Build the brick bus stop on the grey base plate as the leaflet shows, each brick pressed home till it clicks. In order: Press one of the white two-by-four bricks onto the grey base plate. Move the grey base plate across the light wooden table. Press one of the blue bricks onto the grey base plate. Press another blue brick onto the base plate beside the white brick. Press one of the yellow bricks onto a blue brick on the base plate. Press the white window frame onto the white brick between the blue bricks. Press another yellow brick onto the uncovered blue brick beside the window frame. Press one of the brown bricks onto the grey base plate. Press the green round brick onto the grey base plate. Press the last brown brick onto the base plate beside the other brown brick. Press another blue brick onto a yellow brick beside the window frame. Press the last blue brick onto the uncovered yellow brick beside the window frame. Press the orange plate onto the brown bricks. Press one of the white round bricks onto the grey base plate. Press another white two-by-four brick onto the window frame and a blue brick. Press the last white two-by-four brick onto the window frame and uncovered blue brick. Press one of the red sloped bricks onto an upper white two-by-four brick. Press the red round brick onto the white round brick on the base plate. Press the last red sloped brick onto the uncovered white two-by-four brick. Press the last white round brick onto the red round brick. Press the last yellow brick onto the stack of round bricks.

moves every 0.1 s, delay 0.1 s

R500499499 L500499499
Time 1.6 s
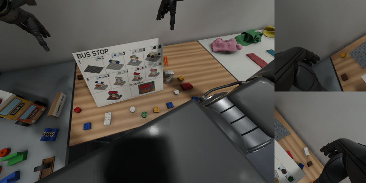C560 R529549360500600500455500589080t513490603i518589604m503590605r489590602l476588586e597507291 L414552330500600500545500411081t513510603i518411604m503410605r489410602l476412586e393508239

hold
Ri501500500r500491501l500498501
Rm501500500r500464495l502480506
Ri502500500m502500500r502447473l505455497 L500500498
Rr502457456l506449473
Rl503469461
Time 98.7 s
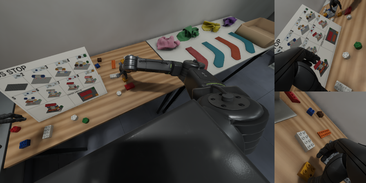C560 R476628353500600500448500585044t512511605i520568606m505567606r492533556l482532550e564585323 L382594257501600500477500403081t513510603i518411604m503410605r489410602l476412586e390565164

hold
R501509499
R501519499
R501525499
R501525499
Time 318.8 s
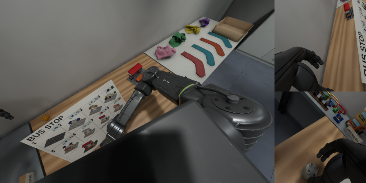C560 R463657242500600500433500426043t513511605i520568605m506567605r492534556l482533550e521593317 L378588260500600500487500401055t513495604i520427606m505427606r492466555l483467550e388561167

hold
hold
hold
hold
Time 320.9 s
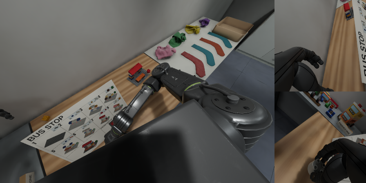C560 R469649253500600500422500437024t513521604i520557605m505559605r491534549l482534544e532590322 L378588260500600500487500401055t513495604i520427606m505427606r492466555l483467550e388561167

R538495564500520500500
R538497564501520500500e572471505
R538497564501520500500
R538497564501520500500
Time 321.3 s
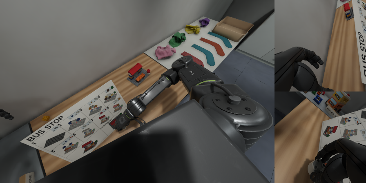C560 R480647273500600500410500456024t513521604i520557605m505559605r492534548l482535544e556583326 L377588260500600500487500401055t513495604i520427606m505427606r492466555l483467550e388561167

R538497564500520500500
R538497565500520500500
R538498565500520500500
R536497566500520500500
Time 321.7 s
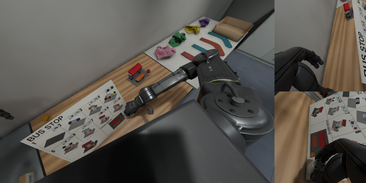C560 R492647294500600500403500476024t513521604i520557605m505559605r492534548l482535544e576573324 L377588260500600500487500401055t513495604i520427606m505427606r492466555l483467550e387561167

R533497567501520500500
R530497568501520500500
R527497569500520500500
R525497570500520500500e510482496
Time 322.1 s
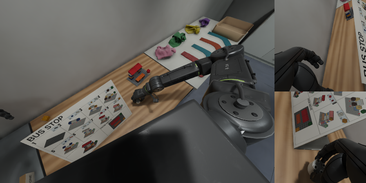C560 R501646315499600500400499498024t513521604i520557605m505559605r492534548l482535544e588565319 L377588260500600500487500401055t513495604i520427606m505427606r492466555l483467550e387561167

R523497571500520500500e506483499
R523497571501520499500e502486501
R523497571501520499500
R522497571501520500500
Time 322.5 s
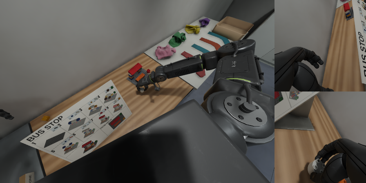C560 R509645337500600499402500519024t513521604i520557605m505559605r492534548l482535544e590559318 L377588260500600500487500401055t513495604i520427606m505427606r492466555l483467550e387561167

R522497571501520500500
R522497572501520500500
R522497572501519500500
R522497571501520500500
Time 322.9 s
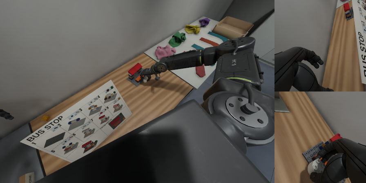C560 R515645360500600500408500540024t513521604i520557605m505559605r492534548l482535544e589558319 L377588260500600500487500401055t513495604i520427606m505427606r492466555l483467550e387561167

R521498569501519500500
R520500565501518500500
R517504555501515500500
R513509541501512500500
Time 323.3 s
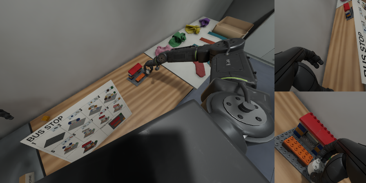C560 R521644379500600500417500556024t513521604i520557605m505559605r492534548l482535544e584560322 L377588260500600500487500401055t513495604i520427606m505427606r492466555l483467550e387561166

R509511526
R505509513500504499500
hold
hold
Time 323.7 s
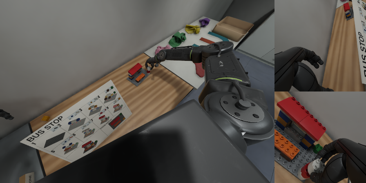C560 R525647390500600500423500564024t513521604i520557605m505559605r492534548l482535544e579565324 L377588260500600500487500401055t513495604i520427606m505427606r492466555l483467550e387561166

hold
R500500499501500500500
hold
hold
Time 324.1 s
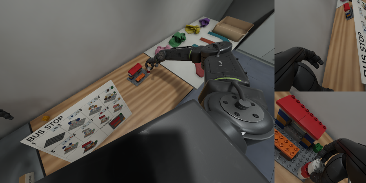C560 R525648391500600500424500565024t513521604i520557605m505559605r492534548l482535544e579565324 L377588260500600500487500401055t513495604i520427606m505427606r492466555l483467550e387561166

R500499499
R500500499
R499502498500499500500
R498504498501498500500
R499504498
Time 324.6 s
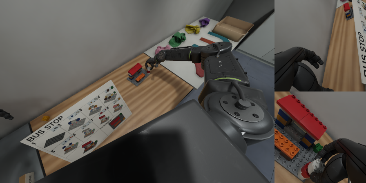C560 R524648390500600501423500564024t513521604i520557605m505559605r492534548l482535544e579565324 L377588260500600500487500401055t513495604i520427606m505427606r492466555l483467550e387561166

R500504499
R500503499
R500503499
R500504499
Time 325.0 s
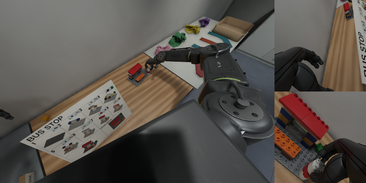C560 R524649390500600501423499563024t513521604i520557605m505559605r492534548l482535544e578566324 L377588260500600500487500401055t513495604i520427606m505427606r492466555l483467550e387561166

R501504499t501517496i498491498r500501499l500501499
R501504499t501518495m501490496
Rt501520494i498489497
Ri498490497r500501500
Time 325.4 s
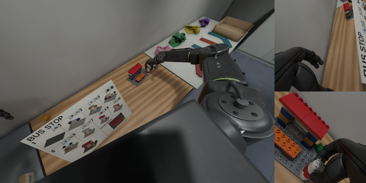C560 R524650391500600502422499563025t513520604i520557605m505558605r492535547l482535543e578567325 L377588260500600500487500401055t513495604i520427606m505427606r492466555l483467550e387561167

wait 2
R501506499t503529489i498486496m499486495
R501509499t503532487i498484495m499485494e496504501
R501510499e496503500
Rt503532487m499484494e496503501
hold
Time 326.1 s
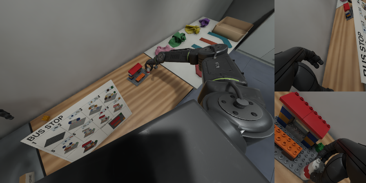C560 R524651391500600502423499563024t513521604i519557605m505558604r492536547l482536543e577568325 L377588260500600500487500401055t513495604i520427606m505427606r492466555l483467550e387561167

hold
hold
hold
R501503499t501517495i499492498m500492497 L495508505t500495500i500504500m500505500
R501500499499500500500t500501500i500500501m500499500 L489519509
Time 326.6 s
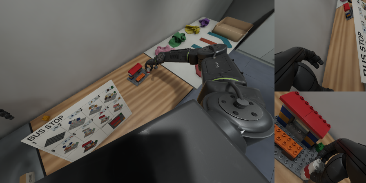C560 R524651391500600502423499563024t513521604i519557605m505558604r492536547l482536543e577567326 L377588260500600500487500401055t513495604i520427606m505427606r492466555l483467550e387561167

Rt500499500i500501500m500501500 L480533515t500495500i500504500
Rt500499500i500501500m500501500 L473543519500499500500t500496500m500502499
R501499499t500499500i500502500m500502500 L468551521t500499500
R501496499t500498500i500503500m500503500 L465556522t500497500i500502500m500502500
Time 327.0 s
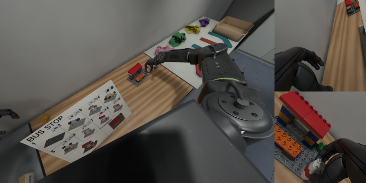C560 R524651390500600501423499563028t513518604i520559605m505560605r492536547l482536543e577567325 L371598265501600500487500401044t513489604i520432606m505432605r492466555l483467550e385558169

R501487498t500491499i500509499m500509500r500500501l501498502 L463559524t499500500i500501500m500500501
R502476495500499500500t500492500i500508500r500498505l500499502 L462560524t500501500m500499500
R507465483500497500500t500495500i500505500m501504500r500499504l500499503 L461561525t500501500m500499500
R514459470500494500500l500499502 L461561525500498502500
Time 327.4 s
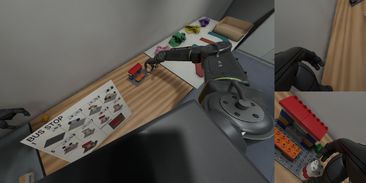C560 R524648390500600501422499563042t512512604i520566605m505567605r492535549l482534544e579565324 L361614271501600500487500401043t512488605i520433606m505433606r492466555l483467550e379553181

R521460455500492500500r500500502l501498503 L461561525
R525464444499490500500l501499503 L462560525e491524564
R527468437499490500500r500500502l501499502 L465559524e497538559
R528470435499490501500t500501500r500500502 L470557522501499501500e503547553
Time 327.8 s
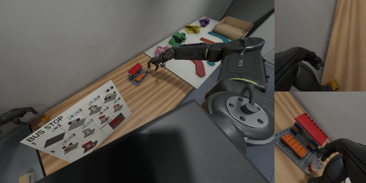C560 R530635377500600502417499556044t512510604i520567605m506568605r492535553l482533548e592557317 L347635280501600499488499401044t512489605i520433606m505432605r492466555l483467550e374553200

R529471434499490501500l500500501 L479550516e507547540
R529471434498490500500l500500501 L487541509e509541528
R528472436498490500500r500500501 L494526504
R526474440499490500500l500500501 L498514500
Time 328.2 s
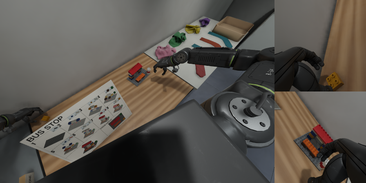C560 R539626356500600501412499547044t512511604i520567605m506568605r492535554l482532549e608554300 L340650285501600499489499401044t512489605i520433606m505432605r492466555l483467550e375566214

R521479450499492500500r500499501
R517484462499494500500e515503461
R510490476
hold
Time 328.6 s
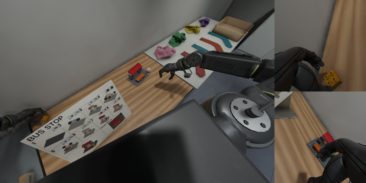C560 R546619342500600501408500540044t512511604i520567605m506568605r492534555l482532550e616553284 L339653286500600500489500401044t513489605i520433606m505432605r492466555l483467550e376570216

R502498494
hold
hold
hold
hold
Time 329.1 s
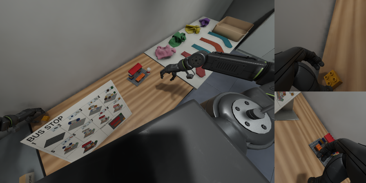C560 R547619340500600500408500539044t512511604i520567605m506568605r492534555l482532550e617554280 L339653286500600500489500401044t513489605i520433606m505432605r492466555l483467550e376570216

hold
L501499500
L501499501
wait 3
R500499499 L500509499
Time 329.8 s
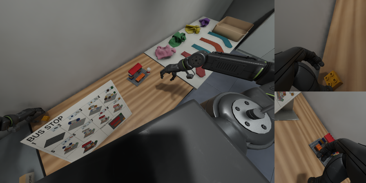C560 R547619340500600500408500539044t512511604i520567605m506568605r492534555l482532550e617554280 L339653286500600500489500401044t512489605i520433606m505432605r492466555l483467550e376570216

L500518499500499500500
L501525499e508524509
R500500499 L501525499e510526508
L501518498e508520506
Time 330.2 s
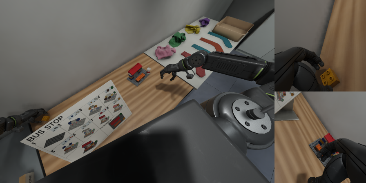C560 R546618340500600500408500539044t512511604i520567605m506568605r492534555l482532550e617554281 L339658286500600500490500401044t512489605i520433606m505432605r492466555l483467550e377573218

Le505511504
hold
hold
hold
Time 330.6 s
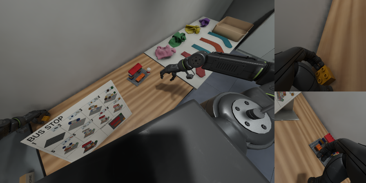C560 R546619340500600500408500539044t512511604i520567605m506568605r492534555l482532550e617554281 L339662286500600500490500400044t512489605i520433606m505432605r492466555l483467550e379579219

hold
Lt500494500i500506500m500506500
Lt500489500i500512500m500512500
Lt500488500i500513500m500512500
Lt500491500i500507500m500506500
Lt501496499i499503499m500502499
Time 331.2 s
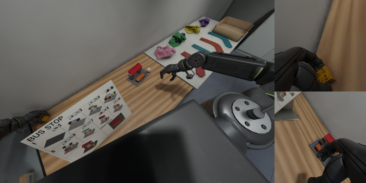C560 R546619340500600500408500539044t512511604i520567605m506568605r492534555l482532550e617554281 L339662286500600500490500400028t512482605i521442606m506441606r492466555l483467550e379579219

L500500499t502485496i498507497m499506497r500500498l500500498
Lt503476492i498512496m499511495
Lt502474491i498513496m499511495r500500497l500500498
L501494499t502474491i499515496m500513495l500500498
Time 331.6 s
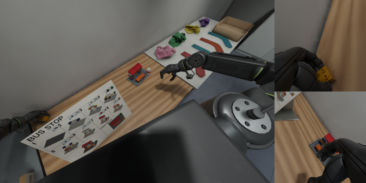C560 R546619340500600500408500539044t512511604i520567605m506568605r492534555l482532550e617554281 L339662286500600500490500400027t513481605i520442605m505442605r492466554l482467549e379579220

L502486498r500500498
L504475493r500500498l501500498
L508464487r500500498
L514457480501501500500
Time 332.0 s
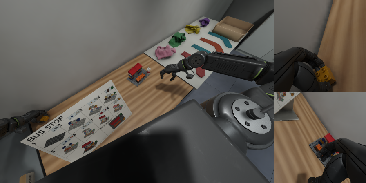C560 R546619340500600500408500539044t512511604i520567605m506568605r492534555l482532550e617554280 L339660286500600500490500400026t512481604i521443606m506442605r492466551l482467547e378576217

L519452474r500500498l500500498
L522449470
L524448468500501499500
L523449468
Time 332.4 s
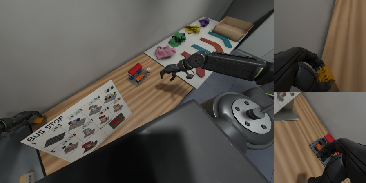C560 R546619340500600500408500539044t512511604i520567605m506568605r492534555l482532550e617554281 L344645279499600500489500401026t512481604i521443606m506442605r492466549l482467545e375564202

L522453470i497514496r499499499l500499499
L519460474500501499500
L515468479
L510478486
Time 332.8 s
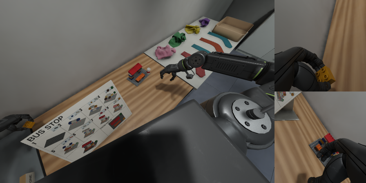C560 R546619340500600500408500539044t512511604i520567605m506568605r492534555l482532550e617554281 L350631271499600500489500401026t512481604i520443606m506442605r492466548l482466544e377556187

L506487492
L503494496m499512496r500499499l500499499
hold
hold
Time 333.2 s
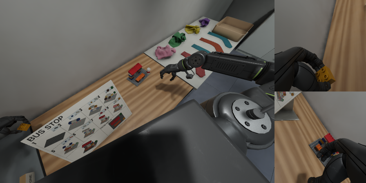C560 R546619340500600500408500539044t512511604i520567605m506568605r492534555l482532550e617554281 L353625266500600500488500401026t512481604i520443606m506442605r491465548l482465543e378553182

hold
B499496495
B496484482
B492470465
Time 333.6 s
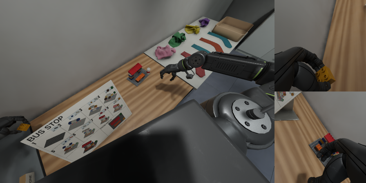C560 R547619340500600500408500539044t512511604i520567605m506568605r492534555l482532550e618554281 L354625266500600500488500401026t512481604i520442606m505442605r492465547l482465543e379553182

B489461456
B489462458
B493473470
B499488485
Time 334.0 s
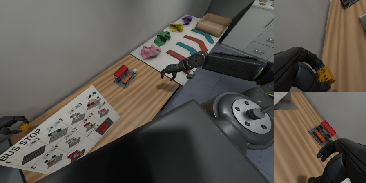C560 R547619340500600500408500539044t512511604i520567605m506568605r492534555l482532550e621554279 L354624266500600500488500401026t512481604i520442606m505442605r492465547l482465543e381553183

B510494485
B524489471
B534481456
B535479455
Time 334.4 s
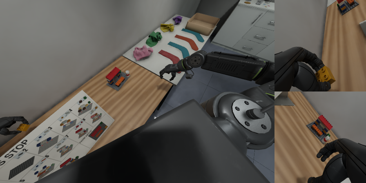C559 R546618341500600501408500539044t512511604i520567605m506568605r492534555l482532550e618554284 L353625267500600501488501401026t512481604i520442606m505442605r492465547l482465543e378553188

B526484466
B512492484
hold
hold
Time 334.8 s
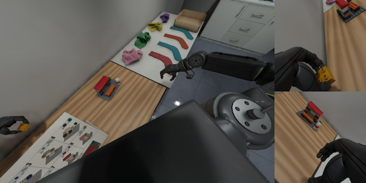C560 R546620338499600499408500539044t512511604i520567605m506568605r492534555l482532550e616554276 L353624264500600499488499401026t512481604i520442606m505442605r492465547l482465543e377553176

hold
hold
hold
hold
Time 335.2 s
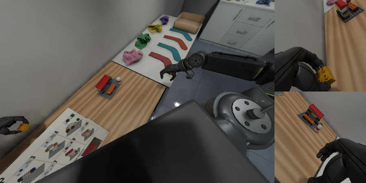C560 R546619340500600500408500539044t512511604i520567605m506568605r492534555l482532550e618554282 L354625267500600501488501401026t512481604i520442606m505442605r492465547l482465543e379553183

hold
hold
hold
hold
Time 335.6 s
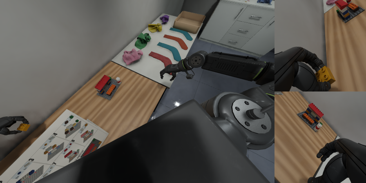C560 R546619340500600500408500539044t512511604i520567605m506568605r492534555l482532550e617554281 L353624266500600500488500401026t512481604i520442606m505442605r492465547l482465543e378553181

hold
hold
hold
L507495505
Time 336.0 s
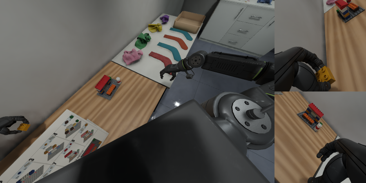C560 R546619340500600500408500539044t512511604i520567605m506568605r492534555l482532550e617554281 L353624266500600500488500401026t512481604i520442606m505442605r492465547l482465543e378553181

L515491513500501500500
L528491526500503500500
L538493537500504500500
L547496545500504500500
